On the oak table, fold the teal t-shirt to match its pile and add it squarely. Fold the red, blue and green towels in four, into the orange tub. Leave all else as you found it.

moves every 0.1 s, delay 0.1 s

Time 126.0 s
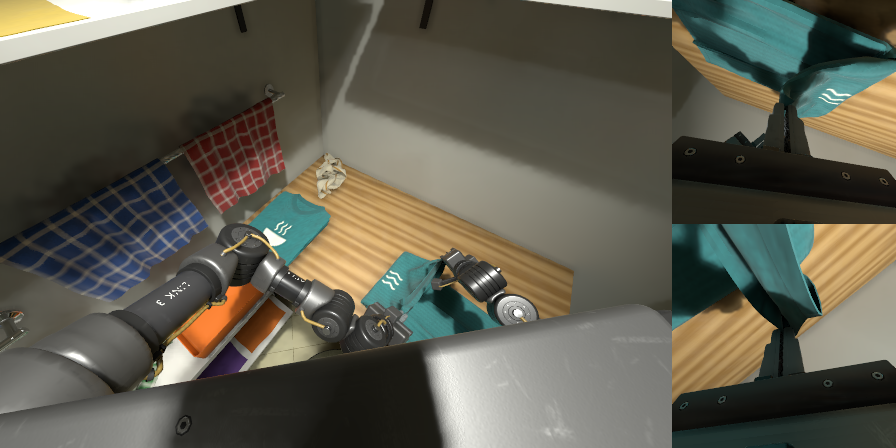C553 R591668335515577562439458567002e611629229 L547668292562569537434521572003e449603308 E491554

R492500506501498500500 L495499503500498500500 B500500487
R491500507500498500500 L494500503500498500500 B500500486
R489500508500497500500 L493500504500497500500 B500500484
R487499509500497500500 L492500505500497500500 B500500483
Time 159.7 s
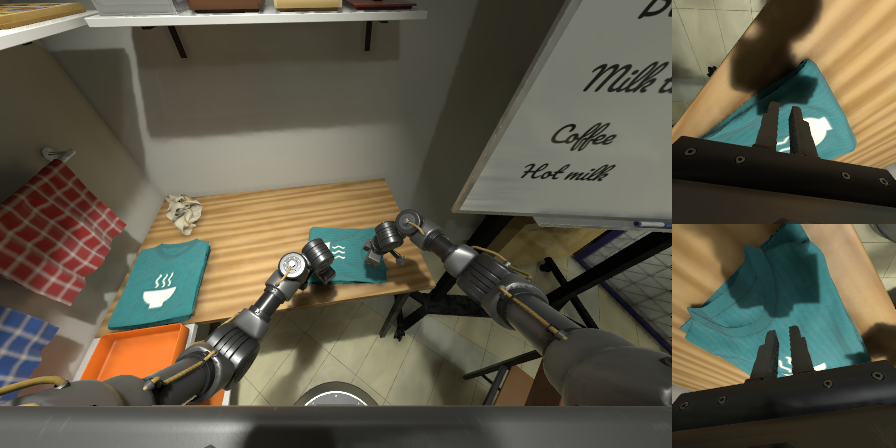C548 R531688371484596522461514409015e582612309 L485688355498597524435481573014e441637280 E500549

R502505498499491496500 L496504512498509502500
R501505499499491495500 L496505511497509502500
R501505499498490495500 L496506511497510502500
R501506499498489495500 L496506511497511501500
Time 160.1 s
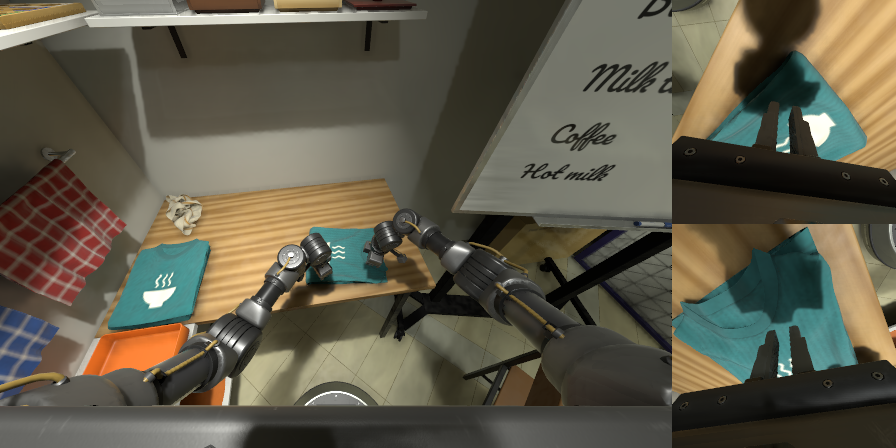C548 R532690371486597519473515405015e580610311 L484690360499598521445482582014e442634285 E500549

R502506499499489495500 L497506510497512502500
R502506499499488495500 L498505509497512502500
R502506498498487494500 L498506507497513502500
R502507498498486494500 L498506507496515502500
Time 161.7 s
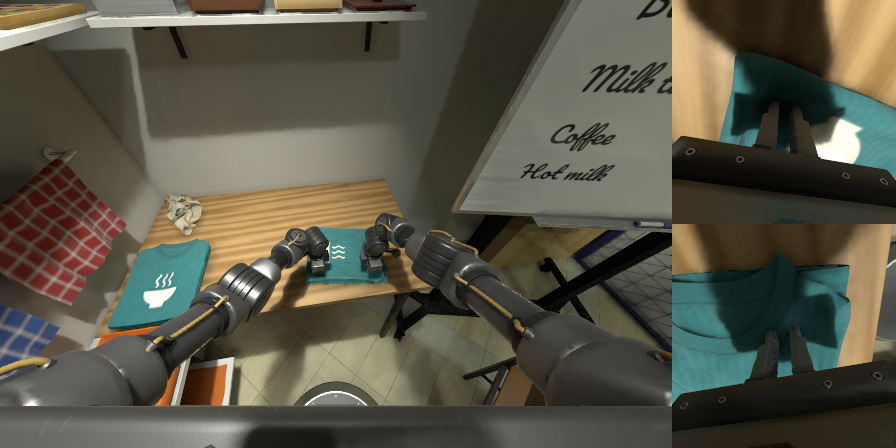C548 R533705371499600507516507402014e556604317 L481705370499600507484493598014e449617307 E500549

hold
R501503499500500500490
hold
L500503500
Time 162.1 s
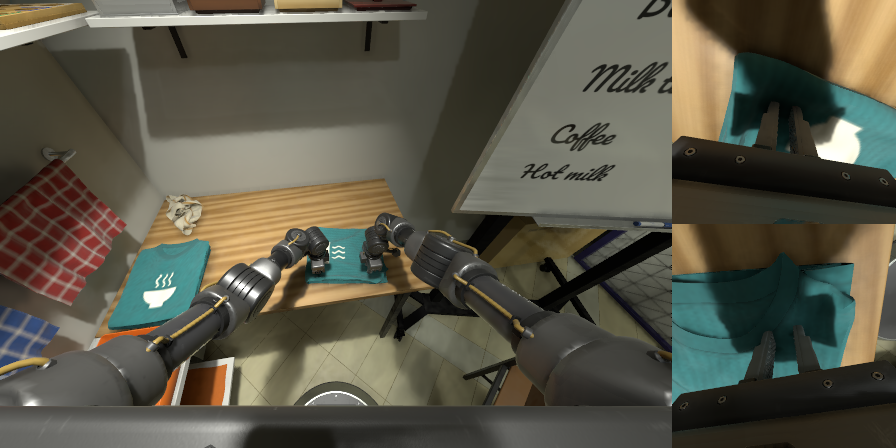C548 R533705371499600507516507402024e556604317 L481705370499600507484493598014e449617307 E500549

hold
hold
R500502501
hold
hold
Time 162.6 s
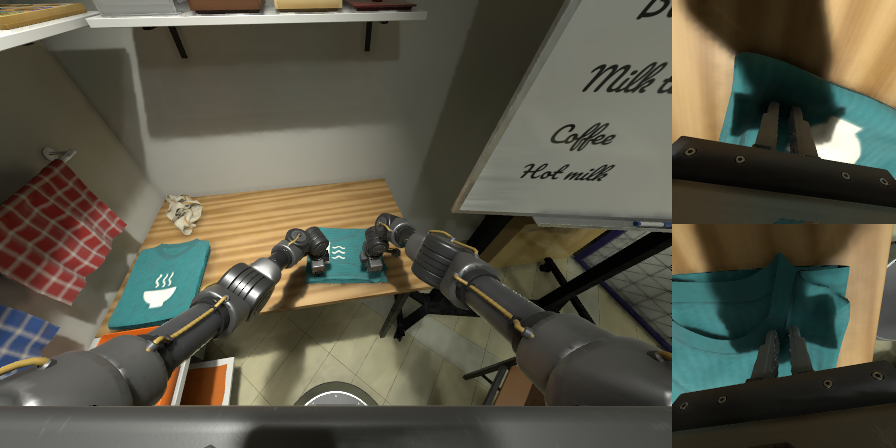C548 R533705371499600507516507402014e556604317 L481705370499600507484493598014e449617307 E500549

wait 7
R499502498500500500500 L498502496
R497502494500499500500 L497502491500499499500
R495503490500498500500 L495503485500498499500
R494503485500498500500 L493502481500497500500
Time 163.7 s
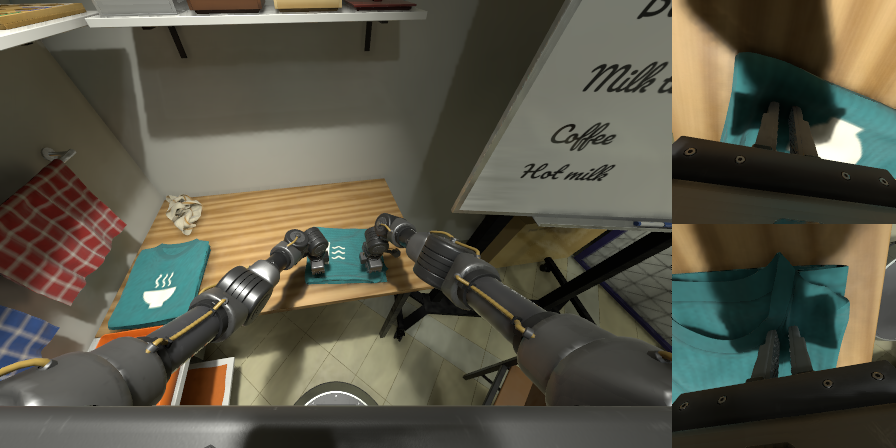C548 R532704370499600507517507402014e557605317 L481705369499600507484493598014e447619304 E500549

R494502483500498500500 L493502478499497500500
R493502481500497500500 L492503477499497500500
R492503481499496500500 L492503476500497500500
R492503481499497500500 L491502475500497500500
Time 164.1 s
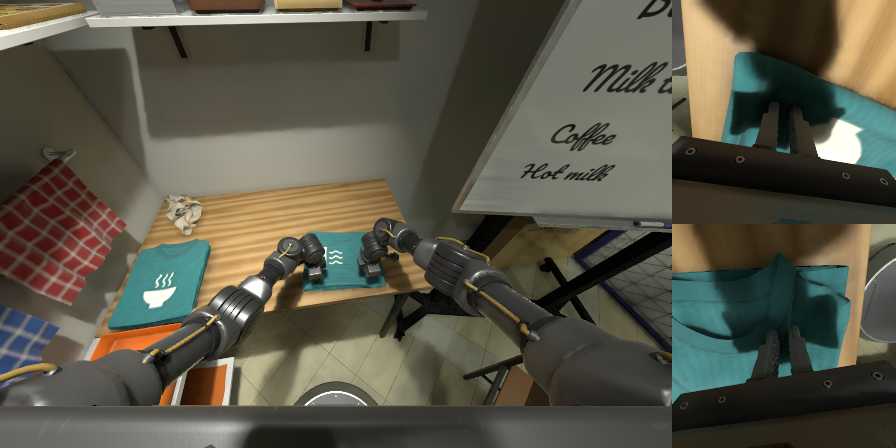C548 R530704364499600508520508402014e564609314 L479705361499600507480493598014e442627296 E500549

R492502480499497500500 L491502474499497500500
R492502480500497500500 L491502474499496500500
R492502481500497500500 L492502475
R493502482500497500500 L492503477500497500500
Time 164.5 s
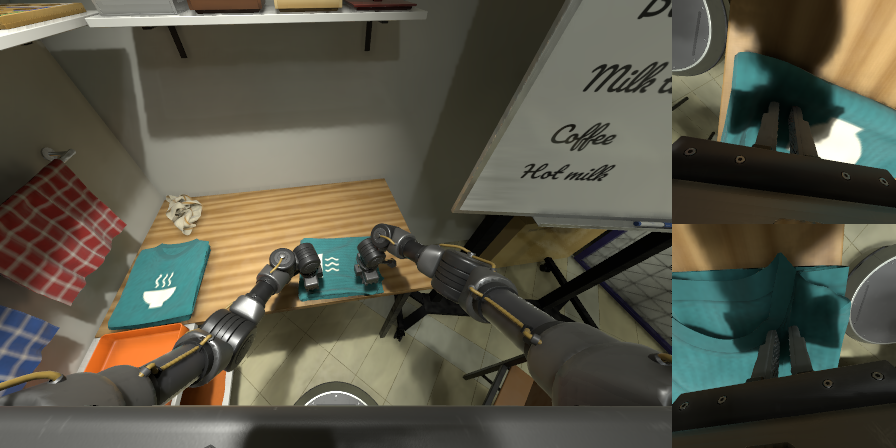C548 R527704357499600507524508403013e568612312 L476705352500600507476493597014e439634286 E500549

R493503484499497500500 L492502480500497500500
R494502486499497500500 L493502482
R495502489 L494502485499498501500
R497503491500499500500 L496502489
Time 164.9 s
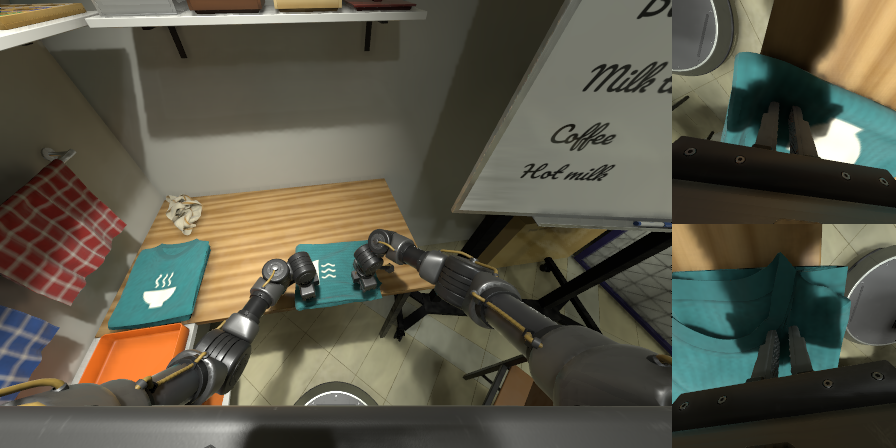C548 R524705352499600507528507404014e570614310 L473705344500600508472493596014e436639277 E500549

L498502493
hold
hold
hold
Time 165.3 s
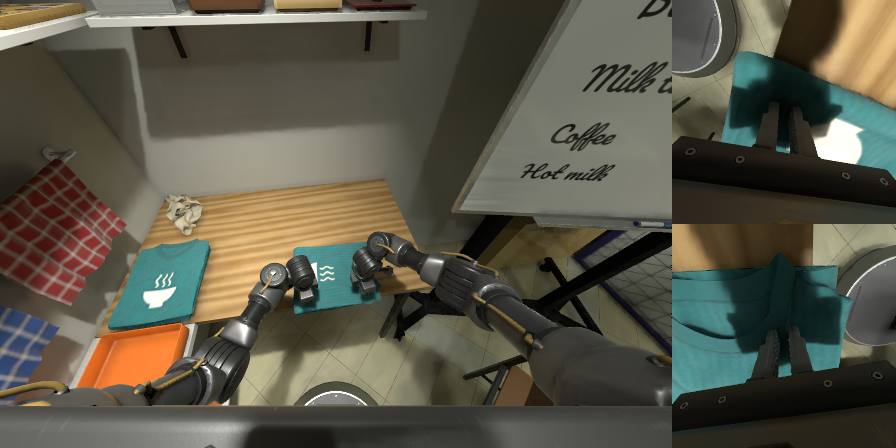C548 R523705350499600507529507405013e570615309 L472705341499600507471493595014e436640274 E500549

L499502499
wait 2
R500497498502500500503 L499496499502500500503
R500490498504501500505 L499490498504501501504
R501484497506502501500e519500498 L499484497506501501500
R501481497507502502500 L500482496507501502500
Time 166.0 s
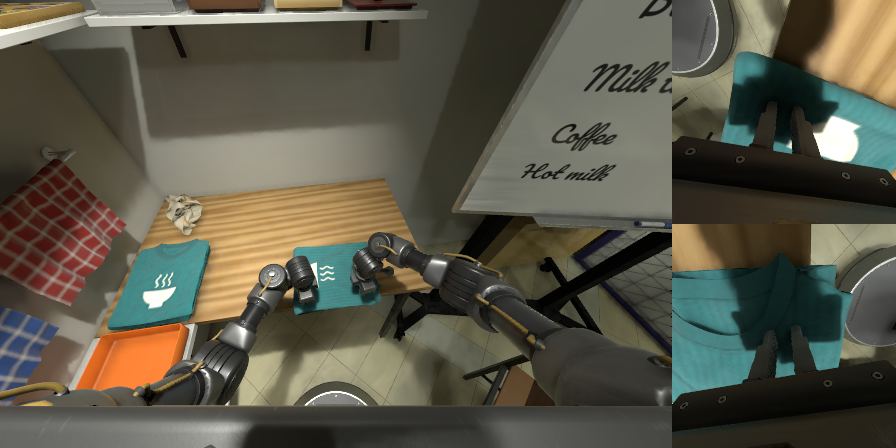C548 R523702349499599511528511405018e572615308 L472702341498599510472490595018e436640272 E500549

R502483497507502502500 L499483496508502502500
R502487496507502502508 L499486496508502502508
R502490495511502502500 L499489496511502503500
R502493492514502503506 L500492494514502504506
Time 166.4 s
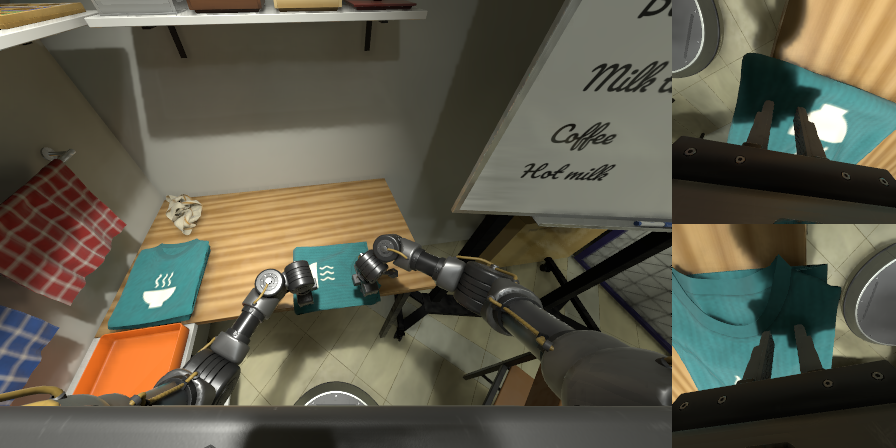C548 R523696348496598521525522406026e580616306 L472695339496598522474478594026e432642268 E500549

R503495487515503504500 L500495488515503504500
R504495484515503504506 L500495483515503503506
R505496481515502504500 L500496479514503503500
R505496479514502504506 L500496477513503503506
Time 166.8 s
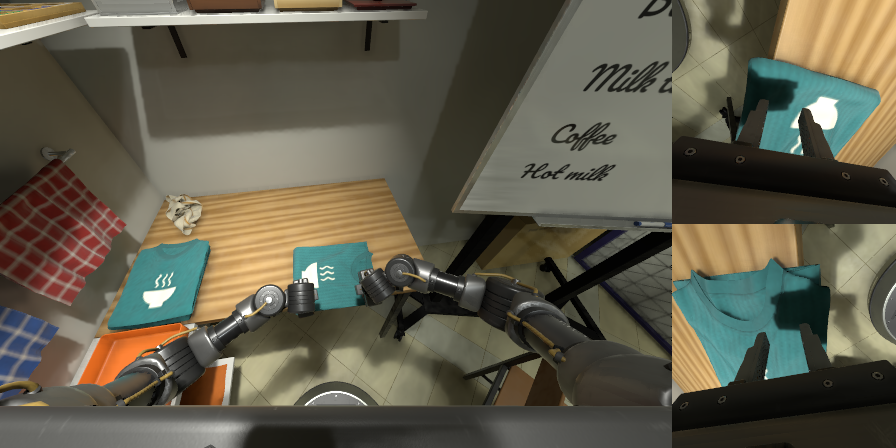C548 R525693343493591541520542411038e592619299 L472693334492590542480457588038e413638273 E500549

R505496479513502504500 L500497477512503503500
R504496479513502504506 L499498478512503503506
R504497483513503504500 L498498483512502503500
R504498487513503504500 L498498487512502503500
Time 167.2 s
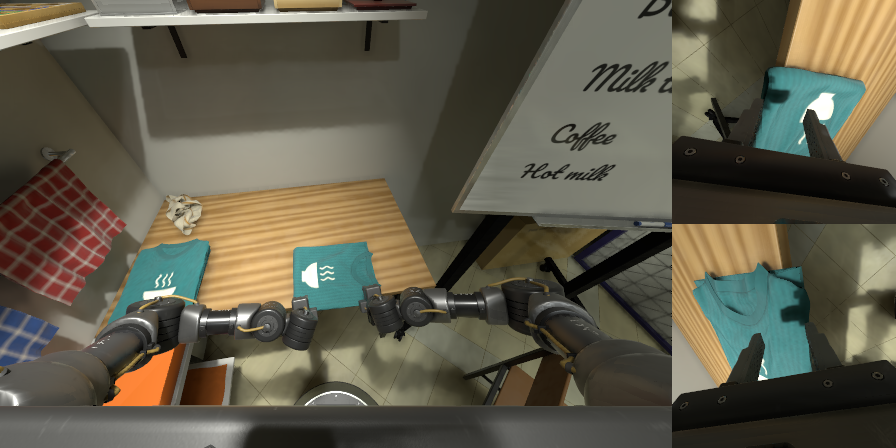C548 R526692334490581557516558420050e602616297 L471692325490581558485442580050e403625292 E500549

R504500490512502503500 L499499490511502503500
R504502492511501503500e459489526 L500502492510501503500
R503505494510500502500e469513501 L500504493510500502500
R504509493511500502503e478535477 L500508492511500502503
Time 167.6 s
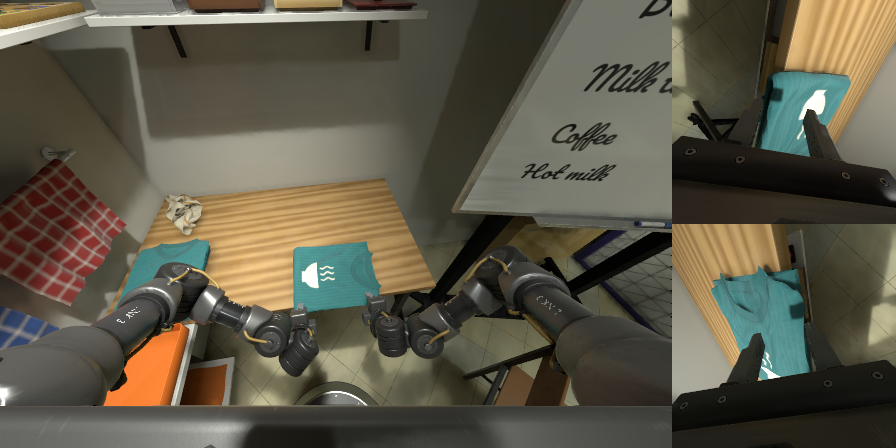C548 R528692330488571569511570430050e591607310 L471692321489571569489430570050e413615306 E500549

R505515491514501502500e479547462 L500513491514500503500
R503518490517501503504e485551450 L500518490516500503500
R501520491517501503500e494549441 L499520491516500503500
R502520492515501502500e498539445 L499519493513500502503e529520481
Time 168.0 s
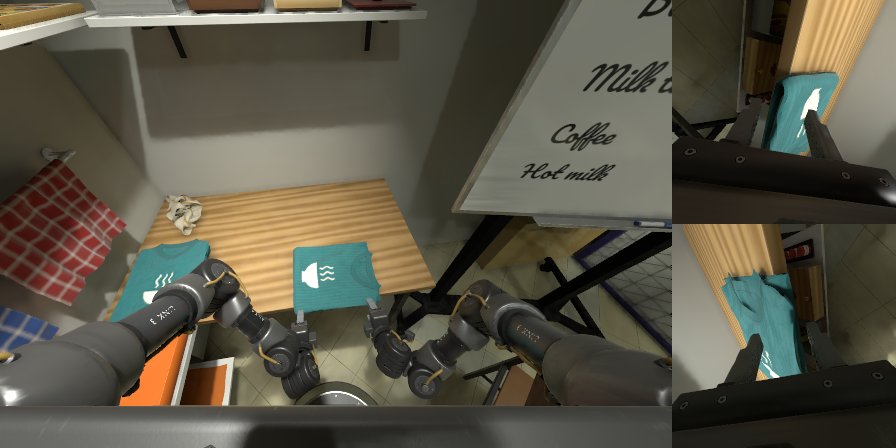C548 R528698327486556581509583444054e583623298 L470698317487555582491417555053e428616308 E500549

R503517494512500501500e496526459 L499515495510499502500
R502512495508500501500e495516474 L500511497507499501500
L500505498
hold
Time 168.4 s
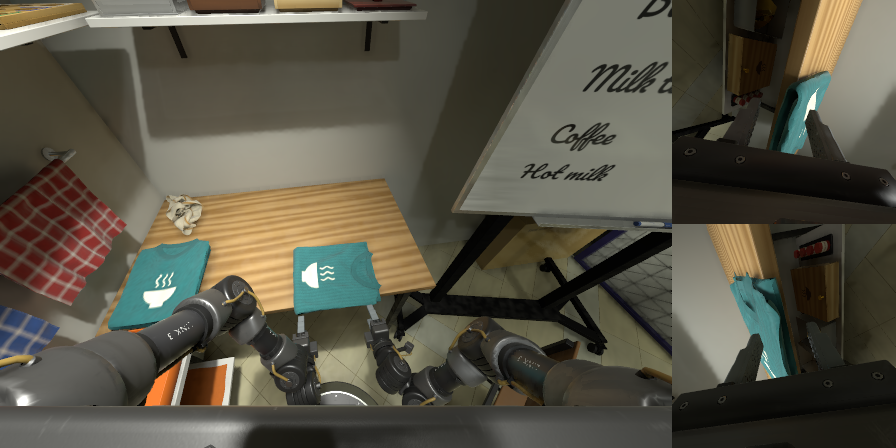C548 R529704325486544589507590457054e582634281 L470704316486543589493410543056e438623302 E500549

hold
hold
R500501505 L499501506
R500501512e504498501 L498501513
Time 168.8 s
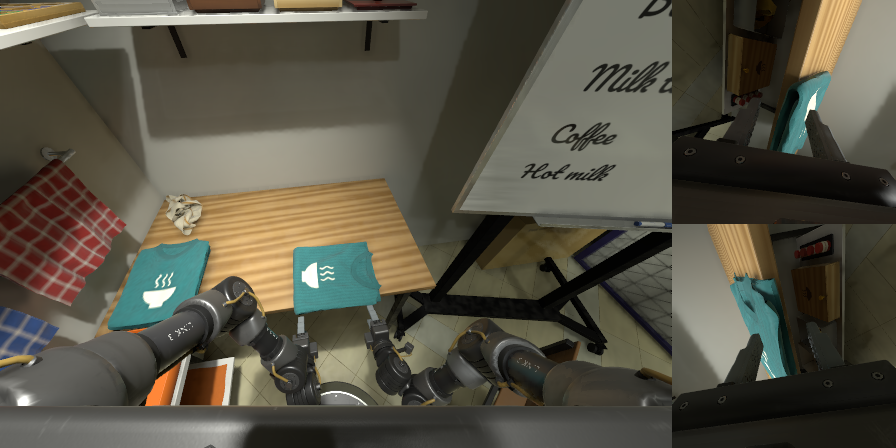C548 R529704325486544589507590457054e582635280 L470704315486544589493410543056e438623301 E500549

R500502519e506498501 L497502519
R500503521e507498500 L496502522
R500502523e507499500 L496502524
R500502522e506499499 L496502523
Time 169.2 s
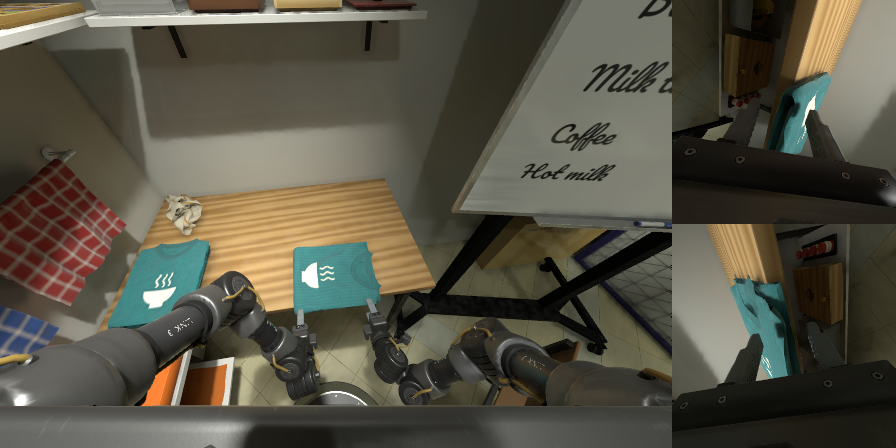C548 R529705332486544589507590457054e584634281 L469705323486543589493410543056e438621303 E500549

R500502518e504499499 L497502518
R501501514e503499500 L498501514
L499500507
hold
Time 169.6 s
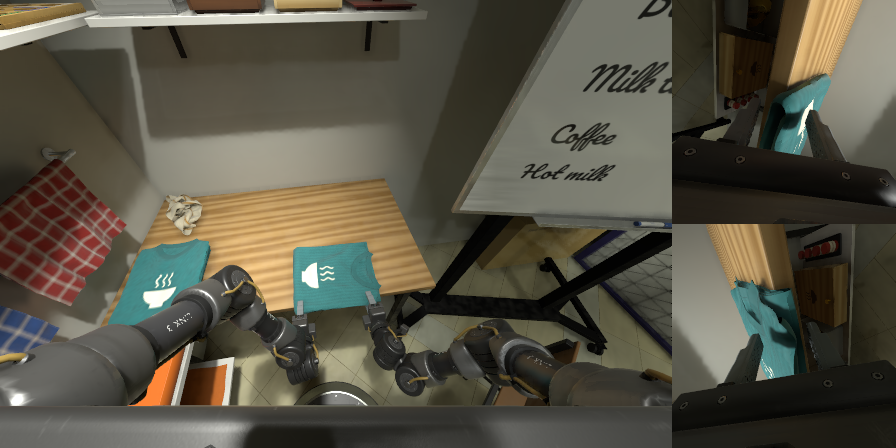C548 R529705339486544589507590457054e585634280 L468705330486544589493410543056e438619306 E500549

R499500500 L500500500
hold
hold
R500500500500500500491 L500500500500500500489
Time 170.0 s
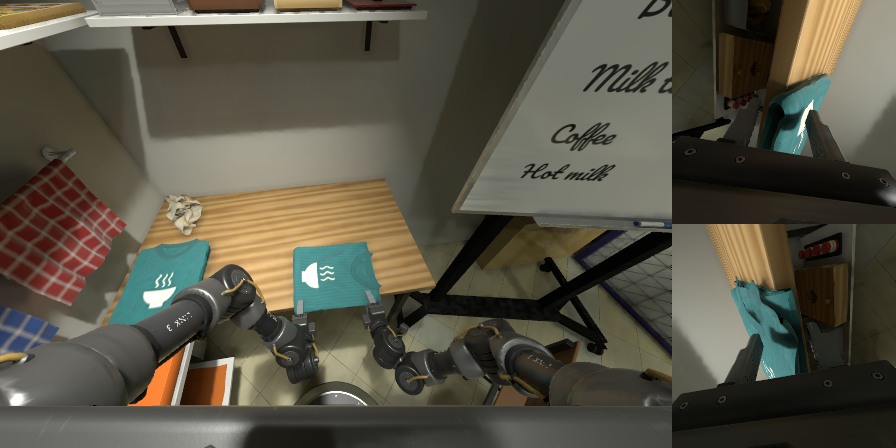C548 R529705340486544589507590457054e586634281 L468705331486544589493410543056e438619306 E500549

hold
hold
hold
R500499500500500500487 L500500500500500500487
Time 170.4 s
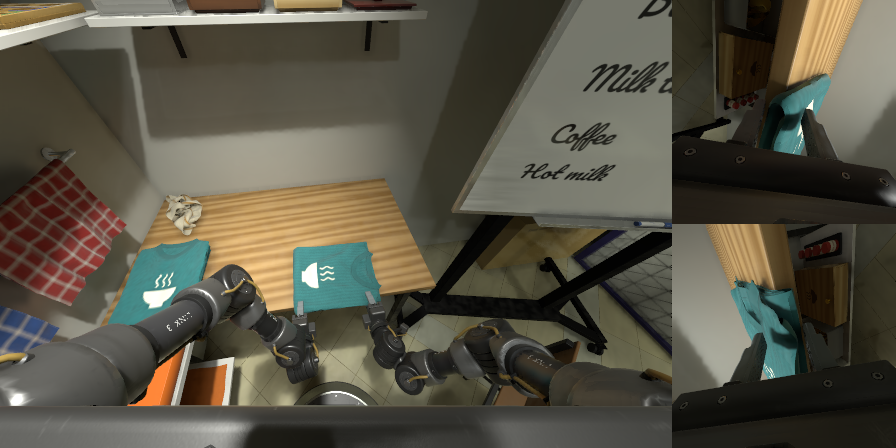C548 R529705340486544589507590457045e585634280 L468705331486544589493410543045e438619306 E500549

hold
hold
hold
R500500500500500500488 L500500500500500500490
L500500500500500500490
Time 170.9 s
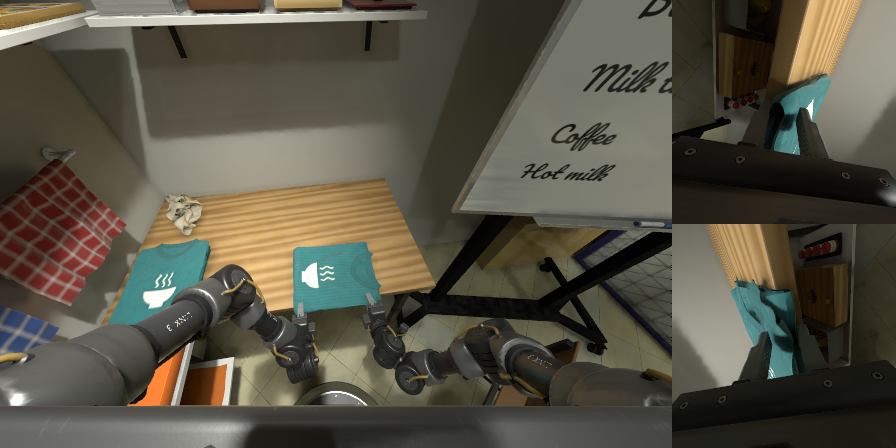C548 R529705340486544589507590457032e586634281 L468705331486544589493410543032e438619306 E500549

L500499500500500500497
hold
hold
hold
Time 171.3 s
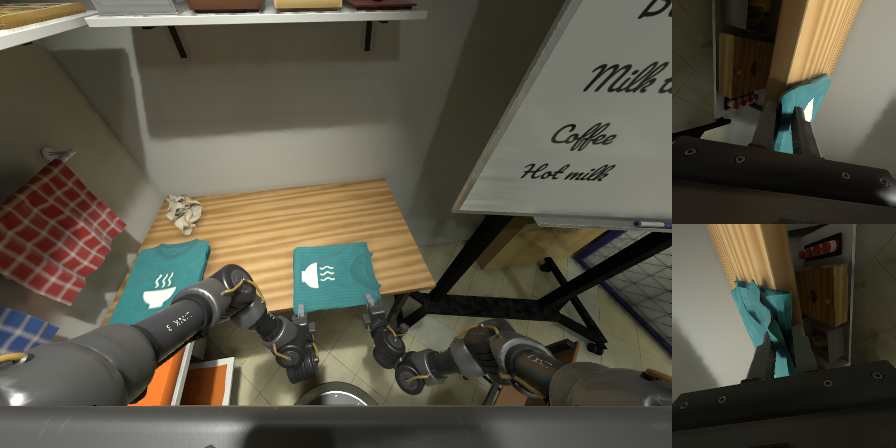C548 R529705340486544589507590457021e586634281 L468705331486544589493410543019e438618306 E500549

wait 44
R500500500500500500490 L500500500500500500490
hold
hold
R500500499500500500497
R500500499 L500500499500500500497
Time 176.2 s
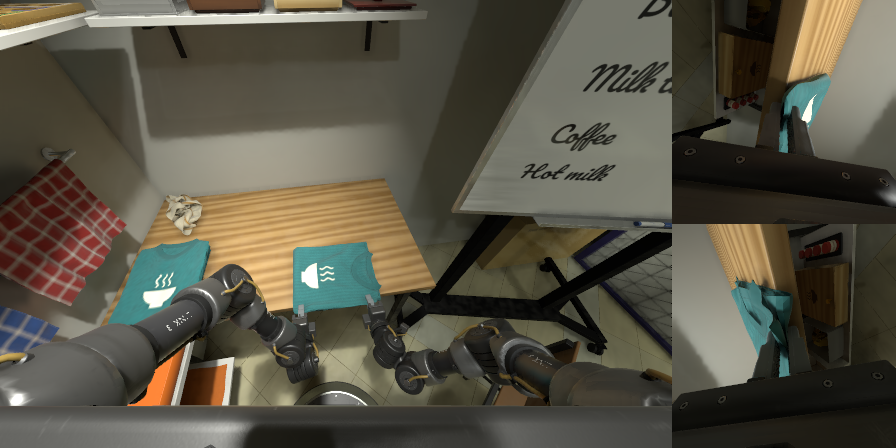C548 R529705340486544589507590457009e586634281 L468705331486543589493410543010e438618306 E500549

hold
hold
R500500500500500500495
R500500500500500500495
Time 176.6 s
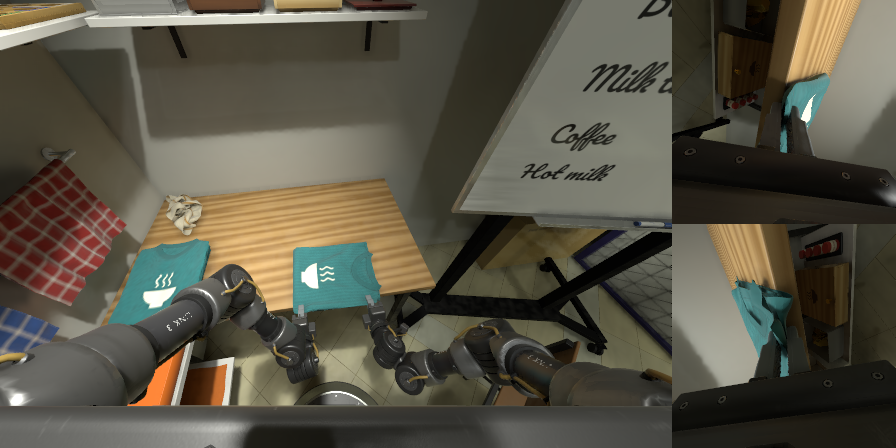C548 R529705340486543589507590457007e586634281 L468705331486543589493410543009e438618306 E500549

hold
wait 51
R500494501 L499494501
R500487502 L499487502
R500479504 L499479504
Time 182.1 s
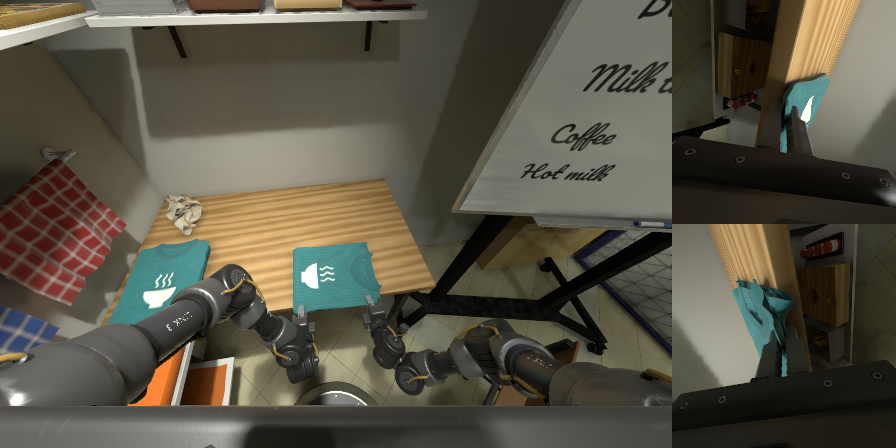C548 R529704340486543589507590457007e586634281 L468704331486543589493410543008e437618307 E500549

R499474505e512492507 L499475506
R499471507e514493505 L499471507e483487511
R498470508e513493505 L498470508e481487510
R498469509e512495502 L498469509
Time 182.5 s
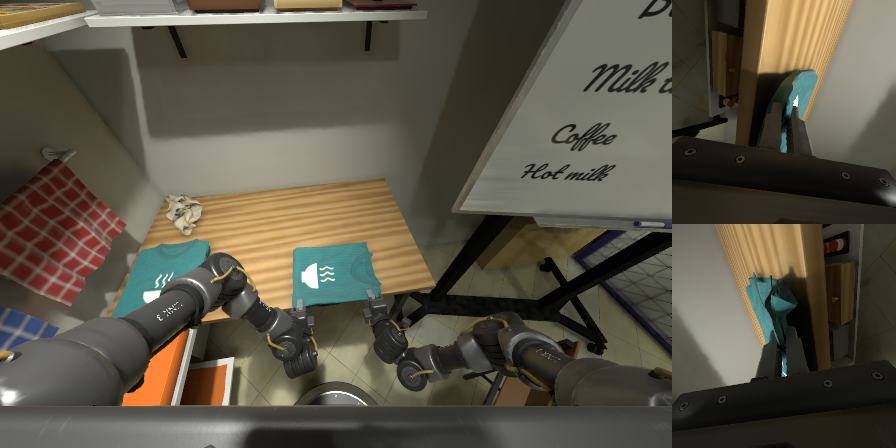C548 R529695342486544589507590457007e591631283 L467695333486544589493410543008e432613311 E500549

R498468511501500500500e511494502 L498468511
R498467513e509492507 L497467513
R498465514 L497465514501500501500
R497464516e507492507 L497465516
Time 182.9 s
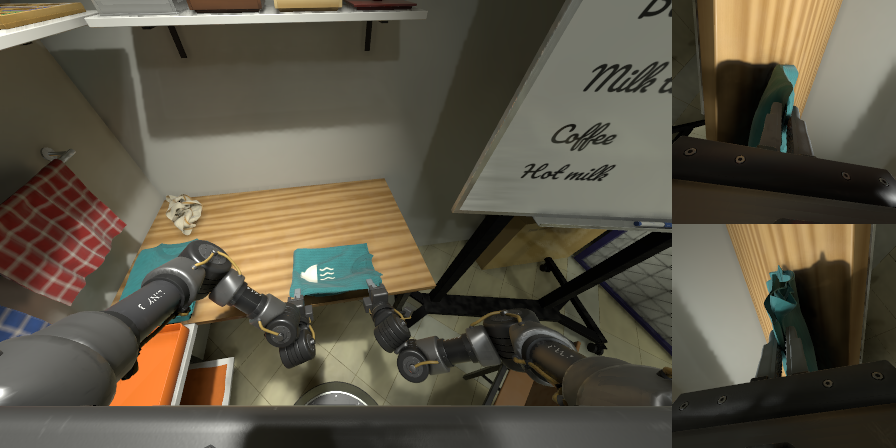C548 R528682346486544589507590457007e595628285 L467682337486544589493410543008e424607316 E500549

R497464517501500500500e507493505 L497464517502500500500
R497465518502500500500e505492508 L497465518
R497466518e503489513 L497467517
R498469517e503488515 L498469518
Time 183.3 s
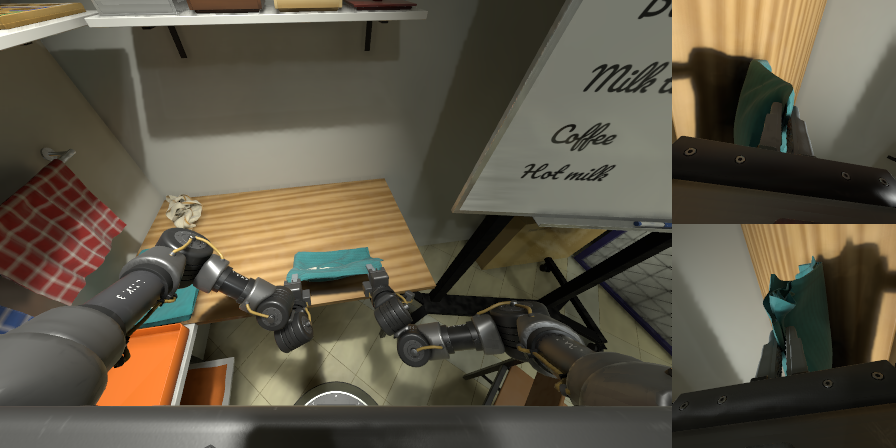C548 R527668353486543589507590458007e598624289 L465667344486543589493410542008e416600319 E500549

R498470518e503487515 L498470518
R498471518501500500500e503487515 L498471518501500500500
R498471519e503486515 L498471519
R499473519501500501500e503485514 L498473519502500500500
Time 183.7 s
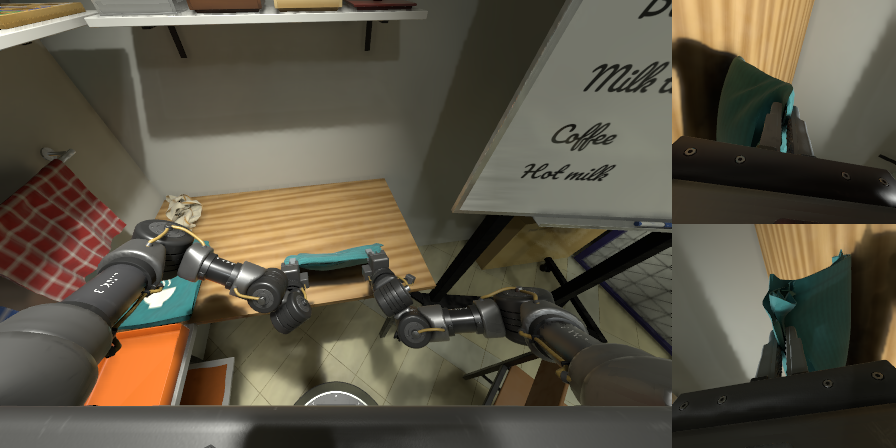C548 R526655360486542590507591459007e599619295 L465655351486543589493410542008e408595320 E500549

R499473520 L498473520
R499474520501500500500 L500474519
R500475519501500500500 L500475520501500501500
R501474521502500500500 L501474521
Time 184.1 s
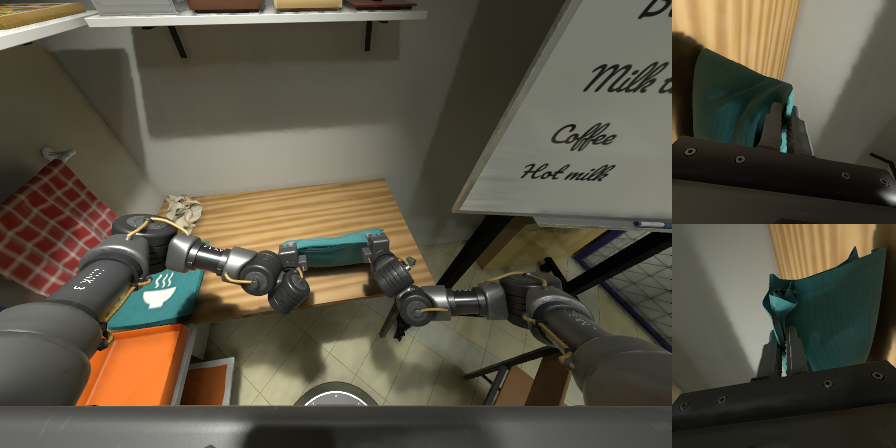C548 R526645368486541590506591459007e601613300 L464645359486541590493409541008e403590320 E500549

R503474522 L503474522502500500500
R506473523502500500500 L505473523502500500500
R508472523 L507473524502500500500
R508474523502500501500 L508474522502500500500
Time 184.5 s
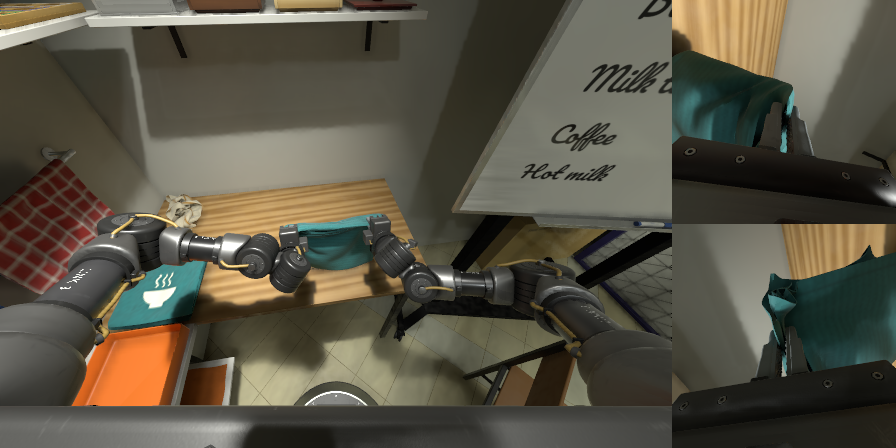C548 R527634377486539591506592461007e604607304 L465634368485540590493408539008e400589320 E500549

R508477521 L508476520502501500500
R507482516 L507482516502501501500
R506486512501499500500e507493501 L505487512
R503492507e504494502 L504492507501500500500
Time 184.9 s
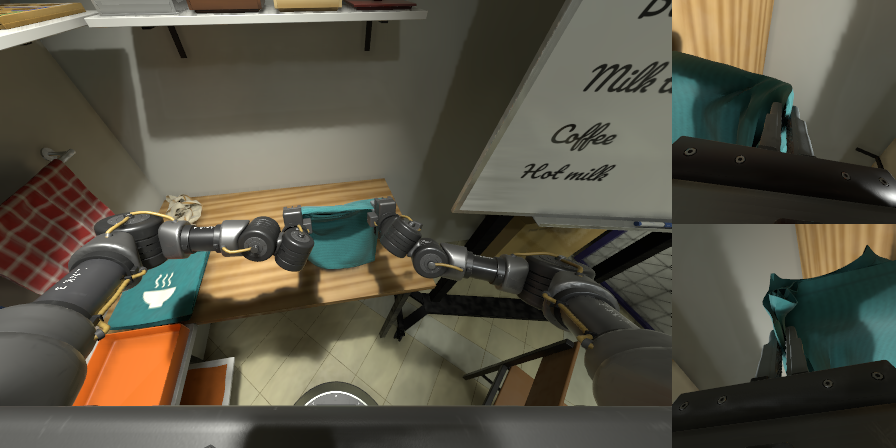C548 R530625385486538591506593463007e608604304 L468625376485538591494408538008e401588320 E500549

hold
hold
L499499499501500500500
hold
